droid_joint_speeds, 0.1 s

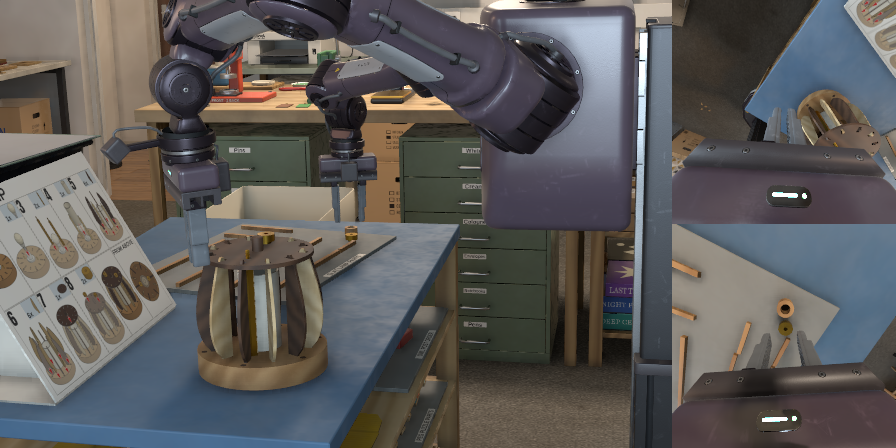R joints 86 48 -130 16 -72 40 -42, 485 -658 62, 0 0 -100, -95 -31 0, 37. L joints 129 45 -124 109 -74 27 3, 464 209 220, -2 -6 -100, 54 -84 4, 8. Torso joints 772. Base. Camera -27 1445 574, 24 -94 -24, -97 -24 -4

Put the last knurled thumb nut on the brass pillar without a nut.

[-0.08, -0.02, -0.05, -0.01, 0.11, 0.08, 0.09, 0.66, 0.00, 0.00, 0.00, 0.00, 0.00, 0.00, 0.00, 0.92, 0.000, 0.000, 0.000, 0.00]
